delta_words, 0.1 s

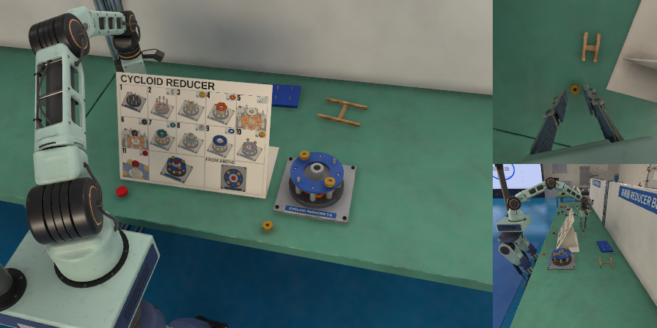R -395 971 1175, 0 100 0, 30 0 -96, 38. Base. Camera 1024, -6 74 67, 100 8 0

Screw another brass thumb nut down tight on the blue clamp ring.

R down 10 B500500500
